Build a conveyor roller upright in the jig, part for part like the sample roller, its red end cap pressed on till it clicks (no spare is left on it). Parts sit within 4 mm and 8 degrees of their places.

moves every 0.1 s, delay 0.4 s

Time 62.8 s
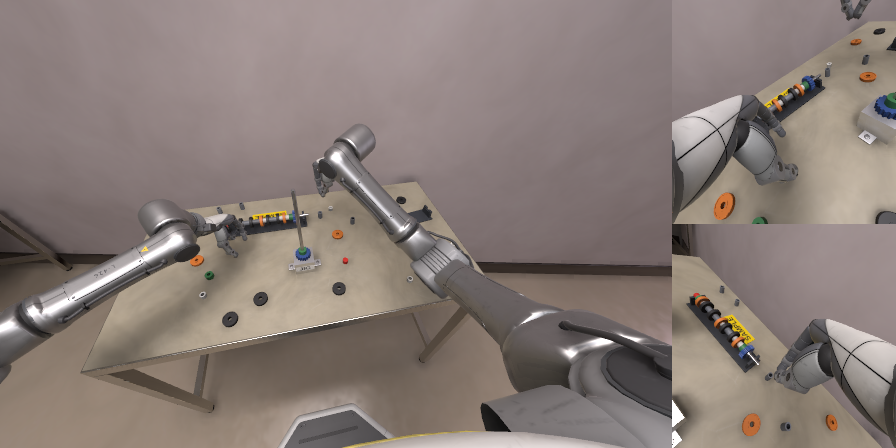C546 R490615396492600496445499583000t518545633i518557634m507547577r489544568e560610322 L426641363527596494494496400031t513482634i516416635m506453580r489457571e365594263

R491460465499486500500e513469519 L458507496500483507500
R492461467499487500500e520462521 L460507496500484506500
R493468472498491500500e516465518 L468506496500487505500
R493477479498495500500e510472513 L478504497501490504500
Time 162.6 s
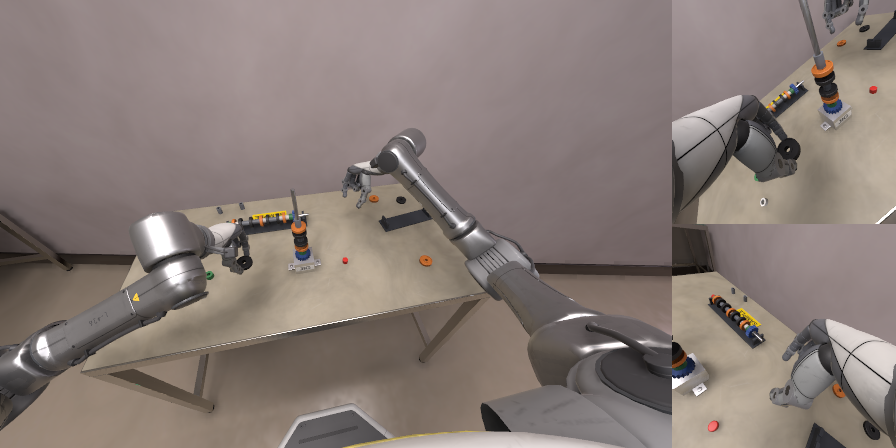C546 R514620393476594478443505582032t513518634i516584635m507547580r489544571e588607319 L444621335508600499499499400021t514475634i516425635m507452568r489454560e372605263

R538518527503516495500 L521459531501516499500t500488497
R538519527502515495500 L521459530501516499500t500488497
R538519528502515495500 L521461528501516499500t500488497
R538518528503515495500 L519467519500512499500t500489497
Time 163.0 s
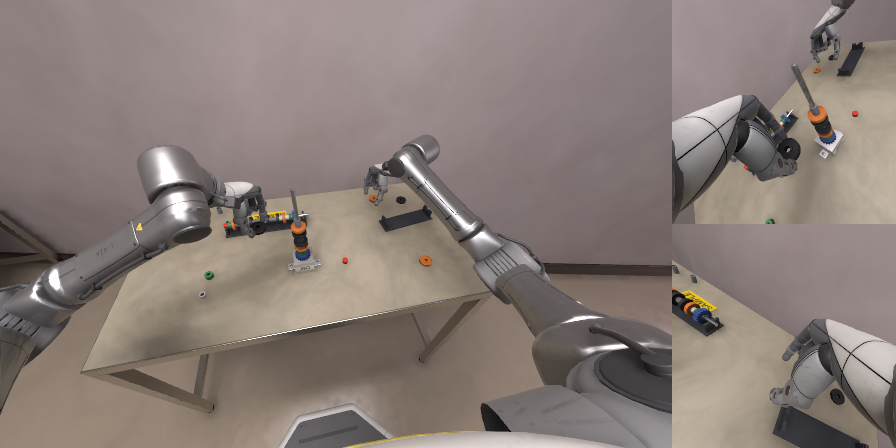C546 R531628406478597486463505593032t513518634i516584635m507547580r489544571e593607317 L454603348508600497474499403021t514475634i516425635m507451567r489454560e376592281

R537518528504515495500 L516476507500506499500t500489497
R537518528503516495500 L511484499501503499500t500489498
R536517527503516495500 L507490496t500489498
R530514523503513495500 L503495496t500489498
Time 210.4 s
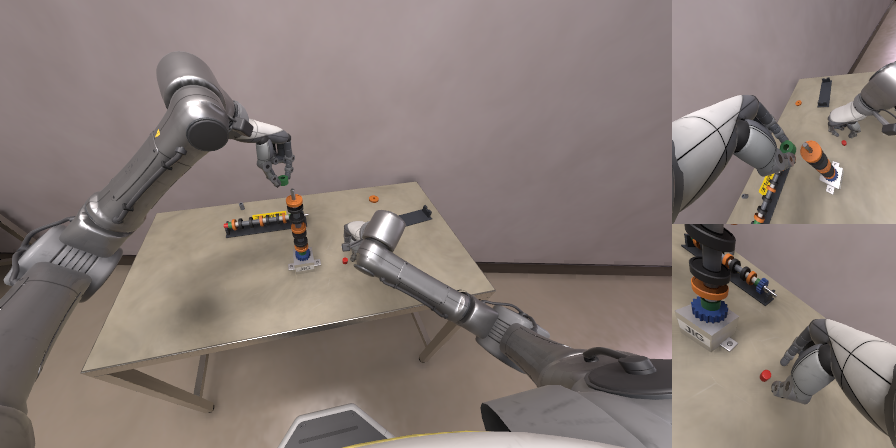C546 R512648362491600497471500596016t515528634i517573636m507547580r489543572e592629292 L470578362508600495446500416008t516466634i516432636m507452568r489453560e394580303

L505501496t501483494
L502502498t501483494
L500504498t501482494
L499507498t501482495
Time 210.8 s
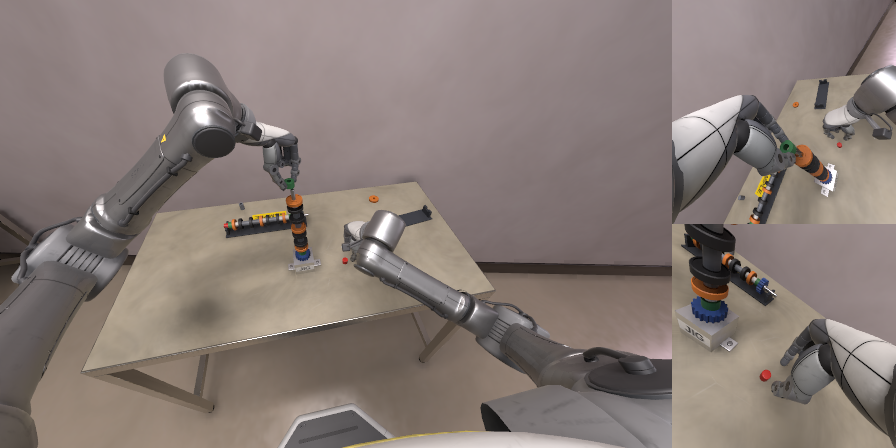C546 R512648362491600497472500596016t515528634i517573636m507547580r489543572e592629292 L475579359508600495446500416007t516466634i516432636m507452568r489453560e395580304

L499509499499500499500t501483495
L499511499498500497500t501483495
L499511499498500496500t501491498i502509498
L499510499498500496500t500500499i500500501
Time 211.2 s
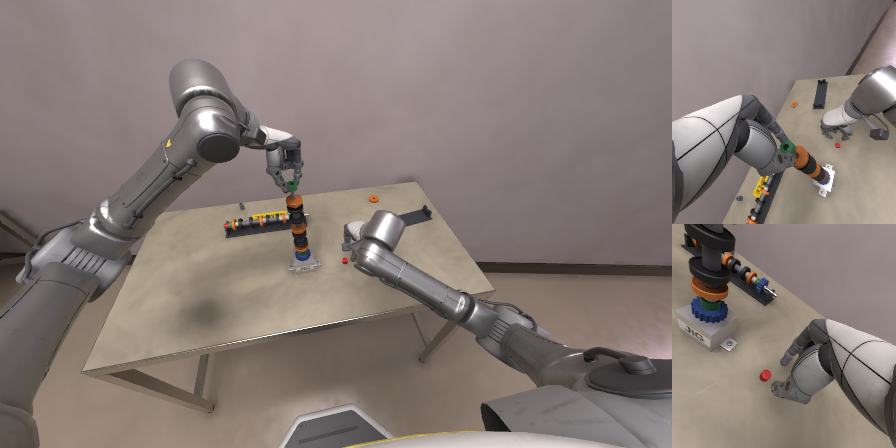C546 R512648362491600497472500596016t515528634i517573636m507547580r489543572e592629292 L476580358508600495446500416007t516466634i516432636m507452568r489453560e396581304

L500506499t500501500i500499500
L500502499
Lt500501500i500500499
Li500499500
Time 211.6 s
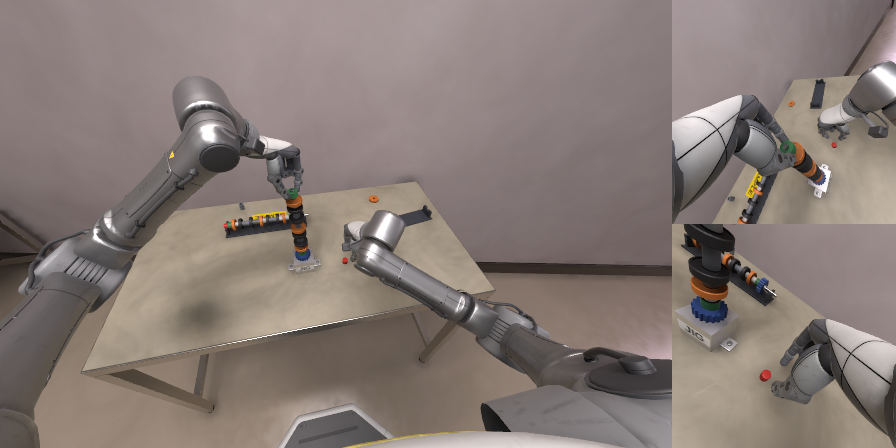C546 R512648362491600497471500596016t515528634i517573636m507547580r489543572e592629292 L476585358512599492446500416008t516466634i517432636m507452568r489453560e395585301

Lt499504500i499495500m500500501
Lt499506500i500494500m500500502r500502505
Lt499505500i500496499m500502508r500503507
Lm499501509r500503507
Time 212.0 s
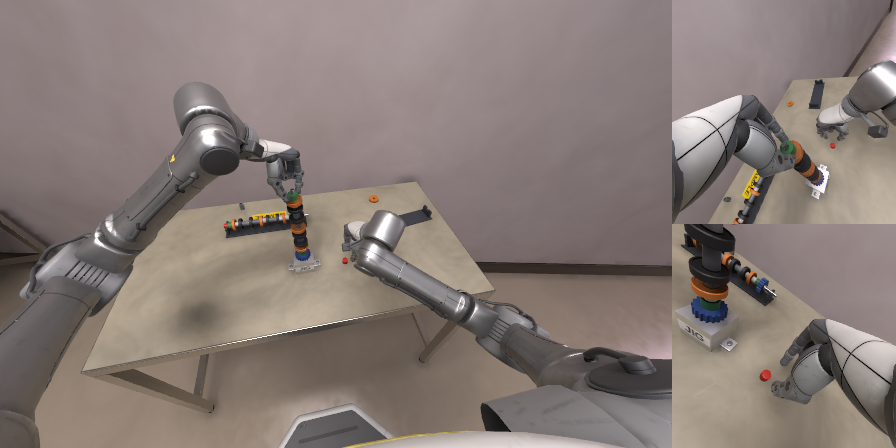C546 R512648362491600497472500596016t515528634i517573636m507547580r489543572e592629292 L476586358513599491446500416011t515468634i517430636m507452568r489453560e395587301

Lm499501508r500501506
R498503499500501500500 Lm499500505r500500504
R495508498 Lr500500503
R493514497 Lm500499502
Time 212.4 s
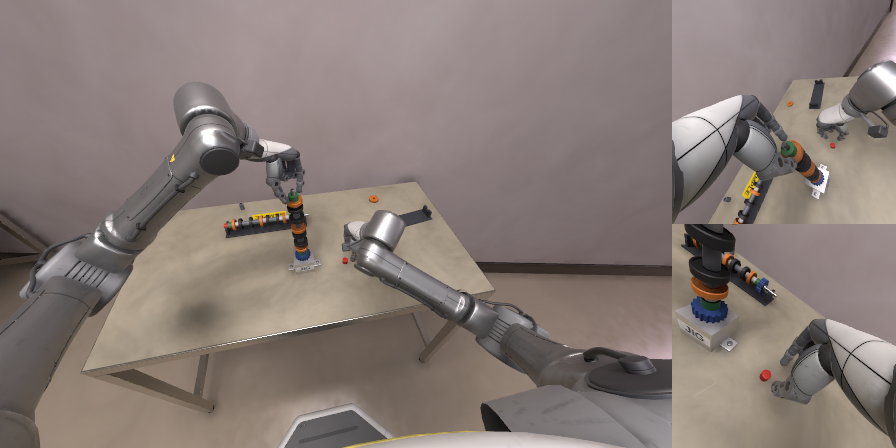C546 R512648362491600497472500596016t515528634i517573636m507547580r489543572e592629292 L476586358513599491446500416018t515473634i516425635m507453573r489456566e395587301

R492517497
R493514497
R497509498
R500504498
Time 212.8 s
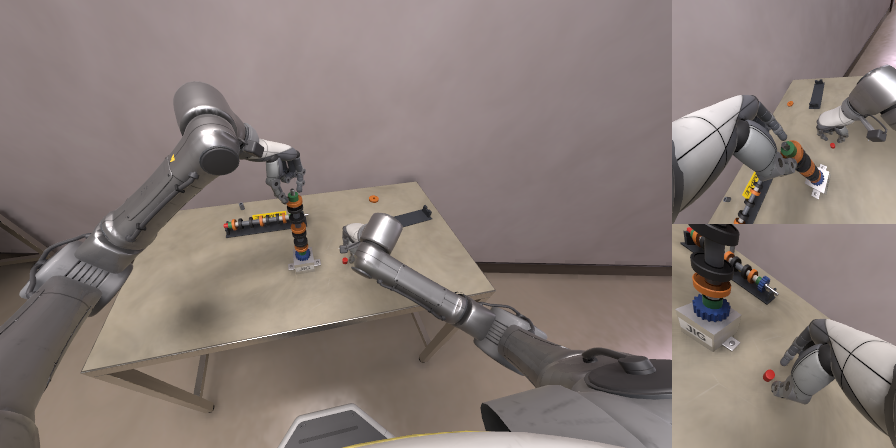C546 R511651362491600497472500596016t515528634i517573636m507547580r489543572e591630291 L476586358513599491446500416019t515474634i517424635m506454579r489457571e395587301

hold
R500500499
hold
hold
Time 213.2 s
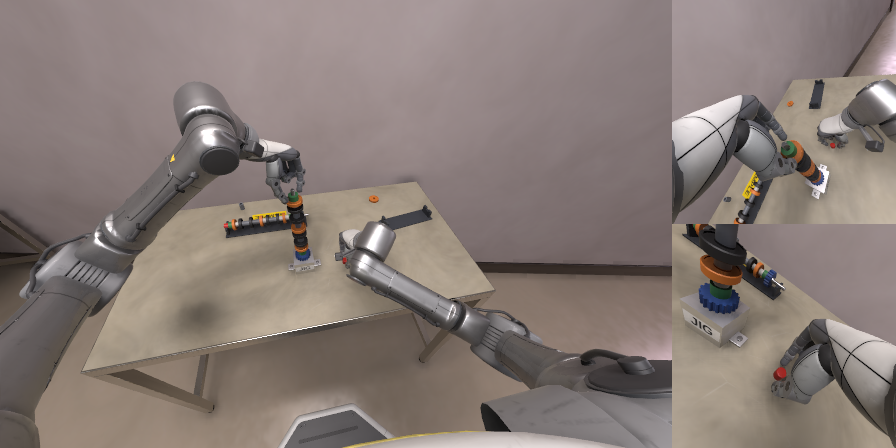C546 R509656361491600497472500596016t515528634i517573636m507547580r489543572e589632289 L476586358513599491446500416019t515474634i517424635m507453580r489457571e395587301

Rt500502500i499498500 L497497501
Rt501505500i500495500 L492495504
L484492509
Rt501504500i501494500 L476491513
Rt500503500i500494499 L470492510
Rt500503500i500493499 L465495503t500503500i500498500
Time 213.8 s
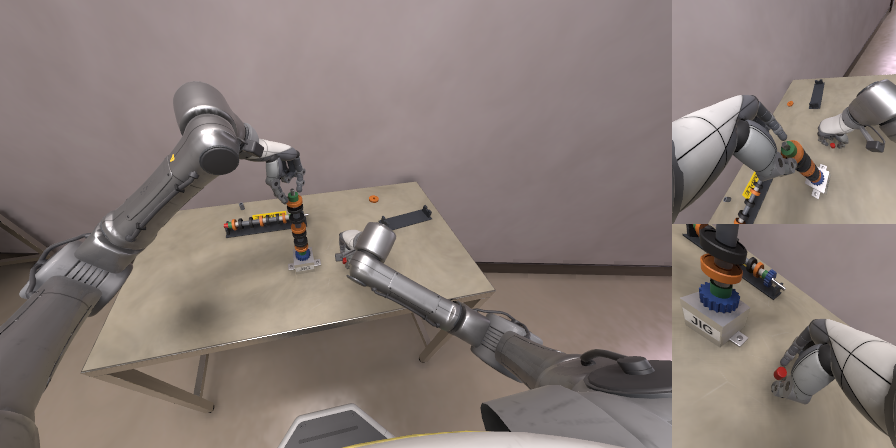C546 R509656361491600498472500596016t515528634i516573635m507547580r489543572e589632289 L475586359513599491446500416019t515474634i517424635m507453580r489457571e395587301

Rt500503500 L461499493501500501500i500497500
Rt500501500i500499500 L458502484501501502500
Rt500505498i501494498m500500499r500500499 L457504480501501502500
Rt501511496i502488496m500500497r500500497 L457504479501500502500t500501500
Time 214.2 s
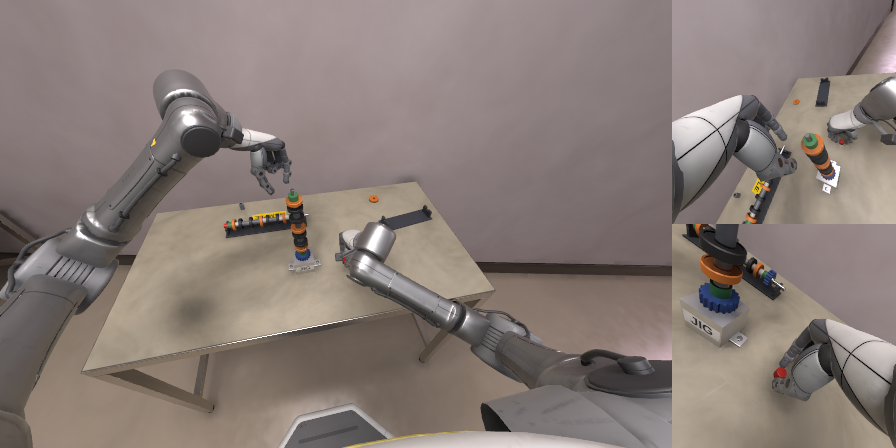C546 R509656361491600498472500596008t516533634i517569636m507547580r489543572e589632289 L465583363513599491446500416019t515474634i517424635m507453580r489457571e390584299

Rt501516495i503483494m500500496 L458504479501500502500
R501498500t501515495r500500497 L459504480501500502500e477504469
R501493500t501515496i502485495m500500497r500500497 L467503484501500502500e484504476
R501486500t501515495m500500497r500500497 L477502488
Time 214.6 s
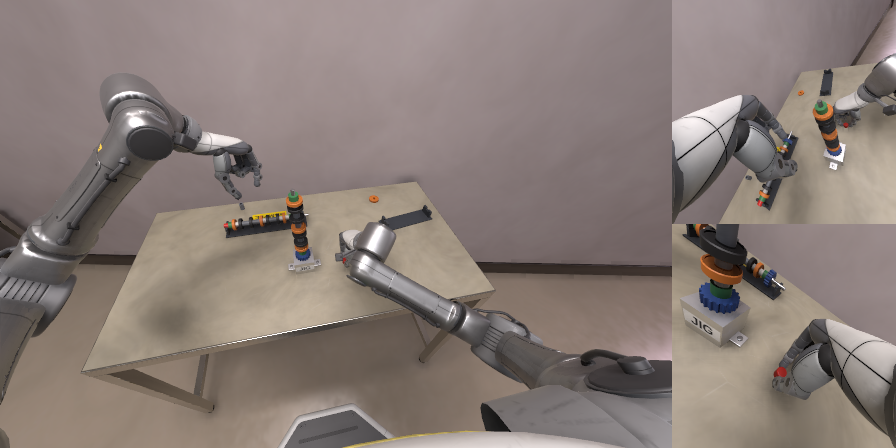C546 R509656361491600498472500596006t516534634i517567636m507547580r489543572e589632289 L450584359511599493445500416023t514476634i517421635m507453580r489457571e378584288

R500474500500498500500t501515495m500500497r500500497 L488501494
R498464501500495500500t501515495m500500497r500501497
R491457503500491500500t501515496m500500497r500501497
R485453504500488500500t501515496m500500497r500501497 L502499499500500501500
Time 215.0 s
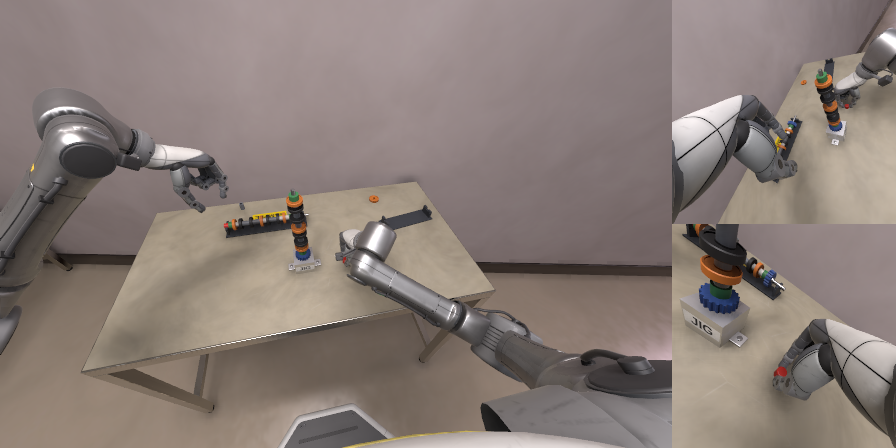C546 R509655362492600498472500596004t516536633i517564635m507547576r489543568e590632289 L430586351509600495445501416024t514477634i517421635m507453580r489457571e368586275

R481452504500486500500t501515495m500500497
R480452503500485500500t501515495m500500497r500501498
R480452503499485500500t501515495m500501497
R481452503499485500500t501514495r500501499
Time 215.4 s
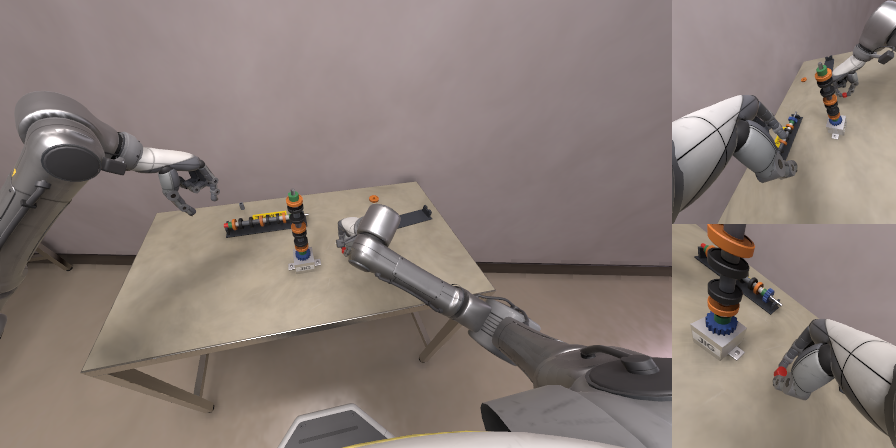C546 R507641362492600497465500594003t516536634i517564635m507547573r489544564e589627297 L427586349508600495445500416024t514477634i517421635m507453580r489457571e366586272

R481451504500485500500t501514495r500502499
R481452504500486501500t501514495
R481452504500486501500t501514495
R481452503500485501500t501514495
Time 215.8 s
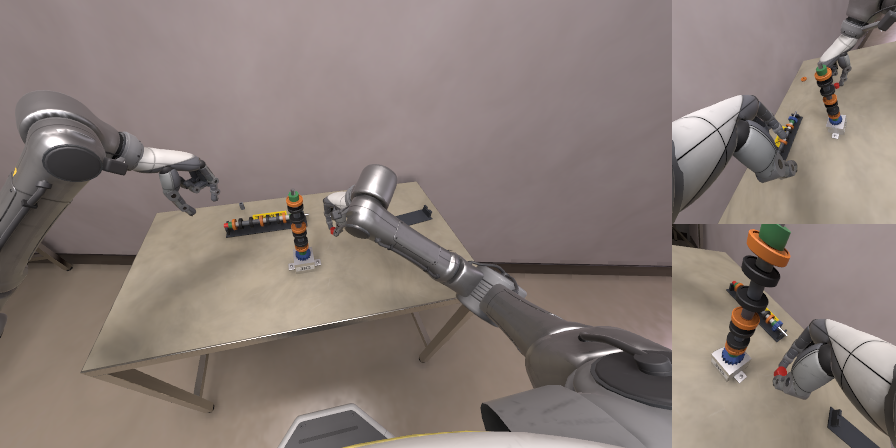C546 R500623364493600496448500586003t516536634i517565635m507547569r489545561e584617312 L427586349507600495445500416024t514477634i517421635m507453580r489457571e366586272

R481454502500486500500t501514495
R482456501500488500500t501514496
R486466497500491501500t501514496
R490477493t501514496
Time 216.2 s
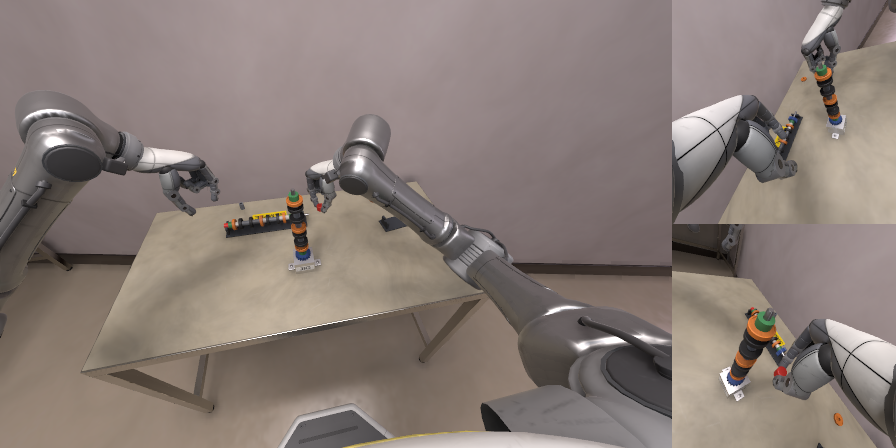C546 R490600366494600494429500570004t516536633i517565635m507548568r489547560e577603326 L427586349507600495445500416024t514477634i517421635m507453580r489457571e366586272

R494486491500499501500t501515495
R497492493t501515495
R499495496t501515495
Rt501514495
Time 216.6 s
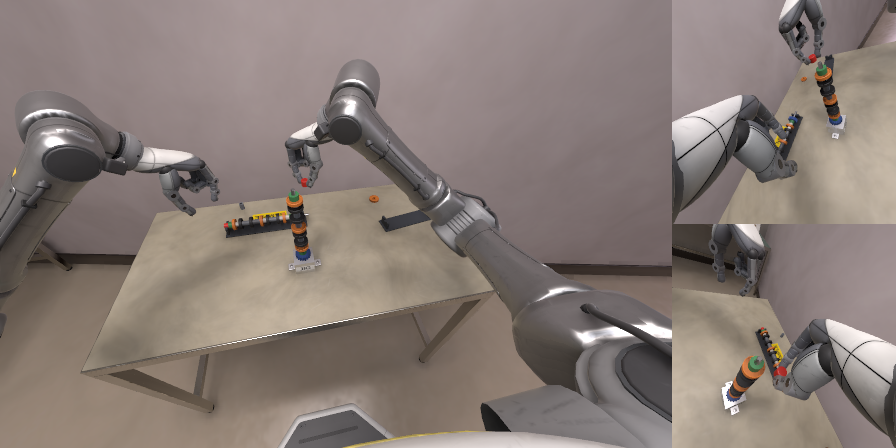C546 R482582366496600493417500556004t516536634i517564635m507548568r489547560e569589334 L427586349507600495445500416024t514477634i517421635m507453580r489457571e367586272

Rt501514495
Rt501514495
Rt501514496
Rt501514496
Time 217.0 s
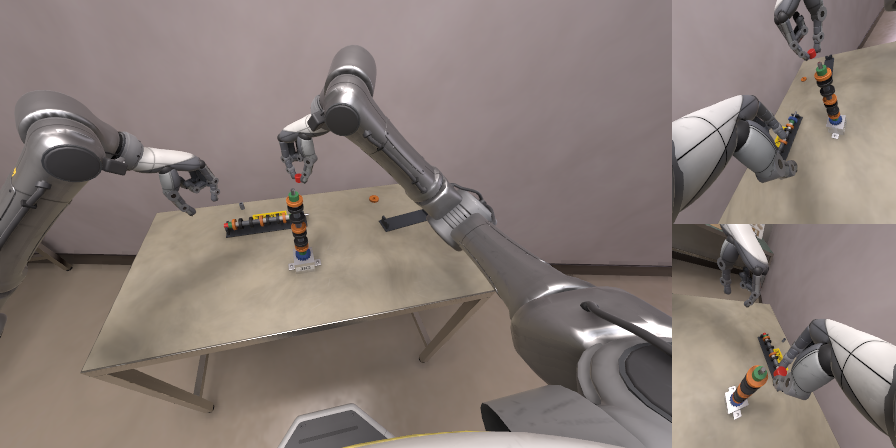C546 R480578364495600493417500555004t516536634i517565635m507548568r489547560e566587336 L427586349507600495445500416024t514477634i517421635m507453580r489457571e366586272

Rt501514496
Rt501515495
Rt501515495
R502499498t501515495 L502499499
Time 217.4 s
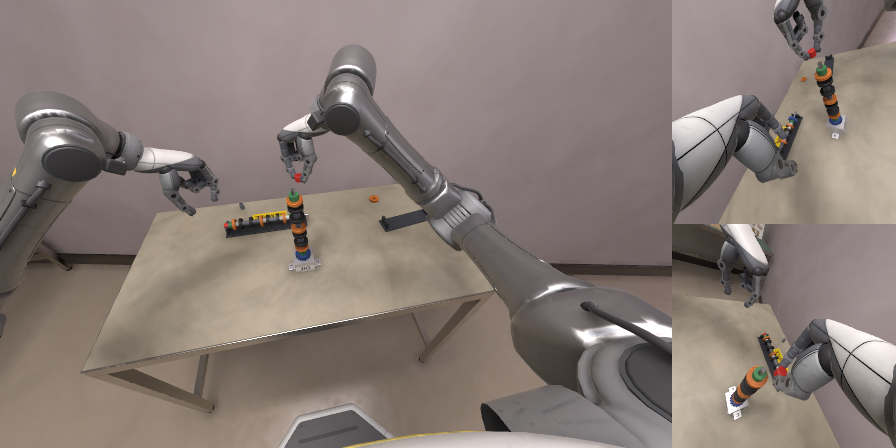C546 R480578364495600493417500555004t516536633i517565635m507548568r489547560e566587336 L427586349508600495445500416024t514477634i517421635m507453580r489457571e366586272

Rt501514495
Rt501514495
Rt501514495
Rt501514496
R499500496t501514496
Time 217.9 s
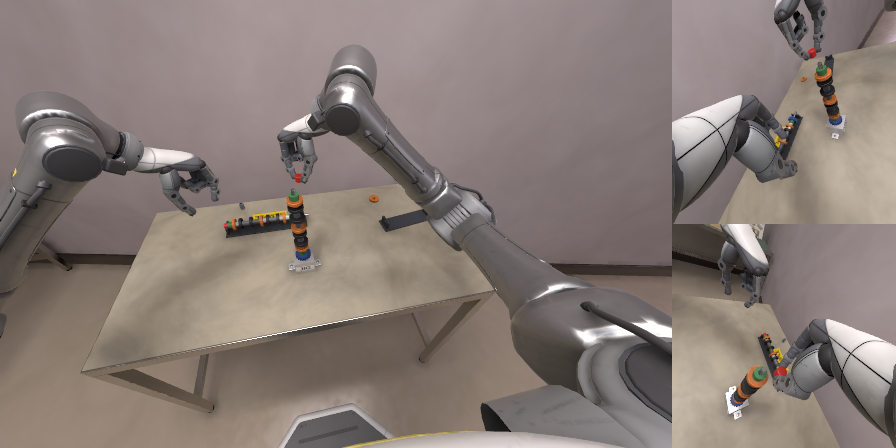C546 R480578363495600493417500555004t516536634i517565635m507548568r489547560e567587336 L427586349508600495445500416024t514477634i517421635m507453580r489457571e366586272

R496500492t501514496e502496501
R494500488t501515495e503494502
R494500487t501515495e503494502
R496502490t501514495e502497501
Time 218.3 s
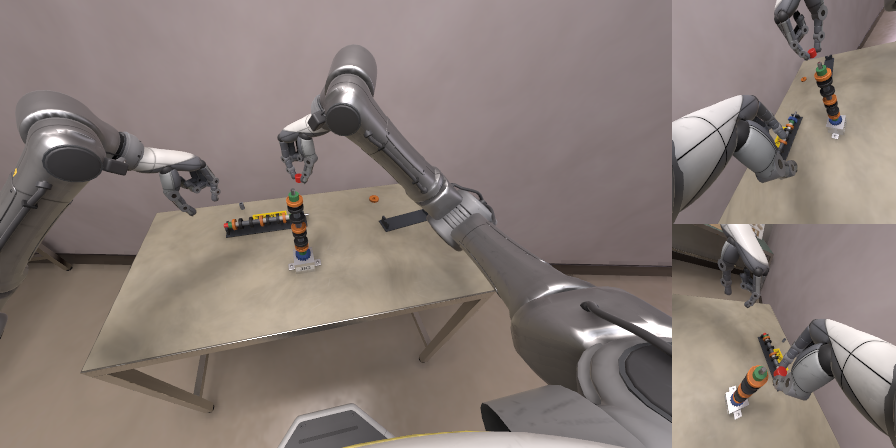C546 R480578363495600493417500555004t516536633i517564635m507548568r489547560e567587336 L427586349508600495445500416024t514477634i517421635m507453580r489457571e367586272

R498503495t501514495
R500504498t501514495
R501506499t501514496
R502506499t500507498i501492497
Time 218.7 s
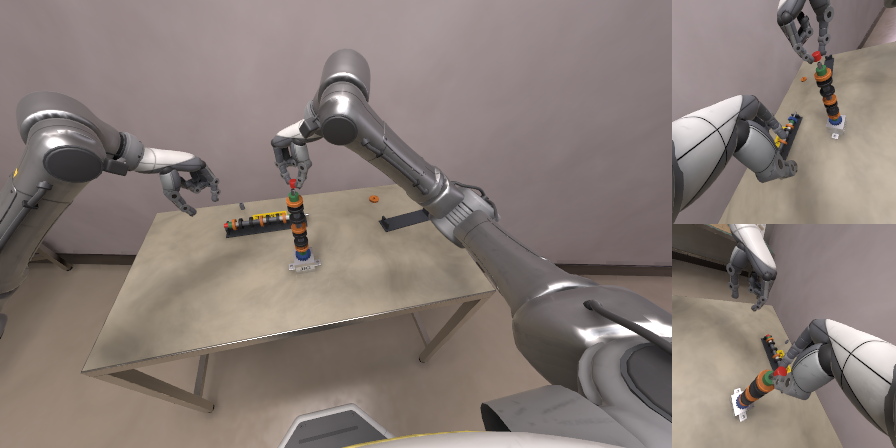C546 R477579359495600493417500555004t516536634i517564635m507548568r489547560e568585336 L427587349508600495445500416024t514477634i517421635m507453580r489457571e367586272

R501505499t500500501i500499500
R501503499t500499500i500501500
Ri500501500
Rt500500499i500501500
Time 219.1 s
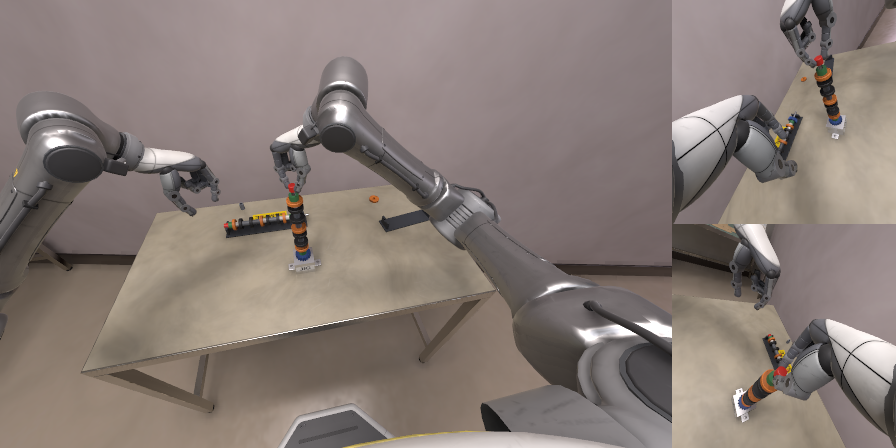C546 R476581358495600493417500555004t516536633i517564635m507548568r489547560e568586336 L427587349508600495445500416024t514477634i517421635m507453580r489457571e367586272

Ri500501500
Rt499495500i499505500m500500501
Rt499493500i500507500m500500502r500498505
Rm500499508
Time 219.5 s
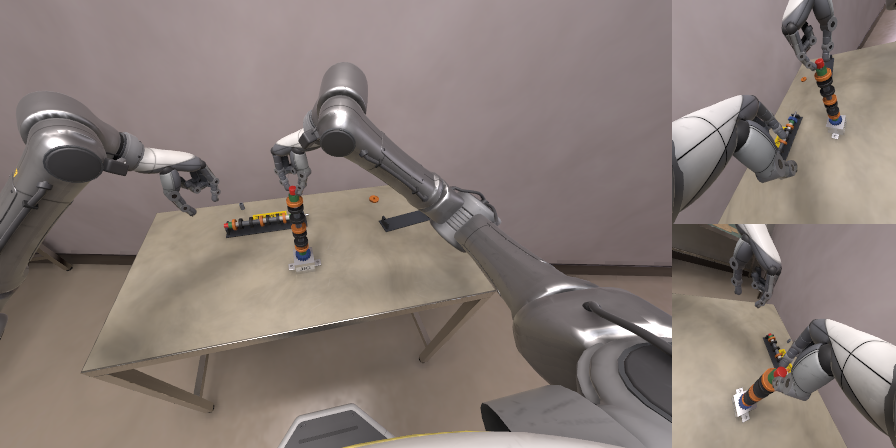C546 R476583358495600493417500555007t516534634i517566635m507548568r489547560e568587335 L427587349508600495445500416024t514477634i517421635m507453580r489457571e367586272

Rt500498500i500503500m500499505r500499506
Rt500500501m500497505r500499506
Rm500499504r500499505
R501497499m500499504r500499504
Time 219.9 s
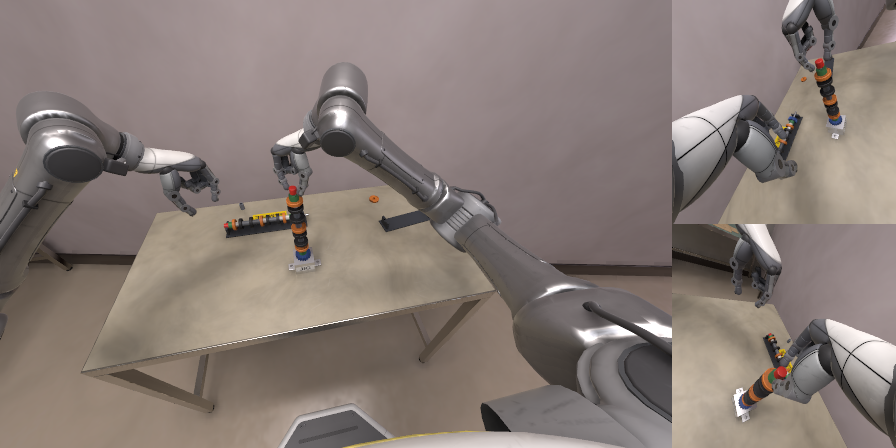C546 R476583358495600493417500555015t515529634i517572635m507548569r489546562e568587335 L427587349508600495445500416024t514477634i517421635m507453580r489457571e367586272

R501493499r500499502
R502490499m500501502
R503487498
R507489496m500501502
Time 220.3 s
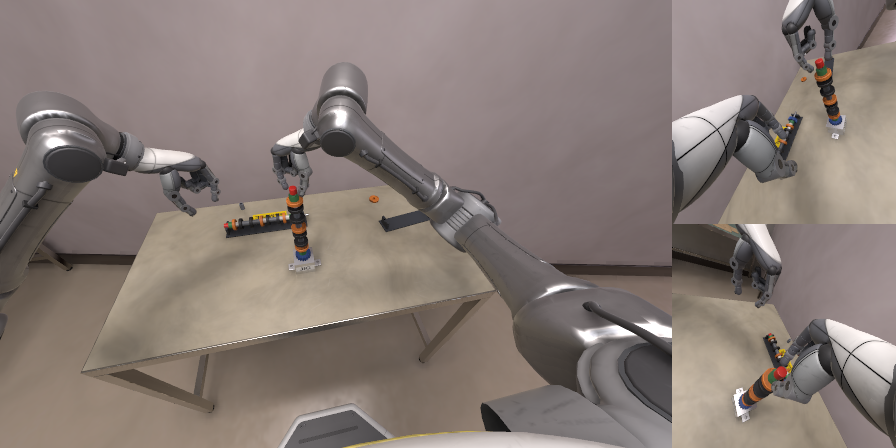C546 R476583358495600493417500555015t515528634i517574635m507546577r489544570e568587335 L427587349508600495445500416024t514477634i517421635m507453580r489457571e367586272

R512493493
R513497492
R511499494
R507500496
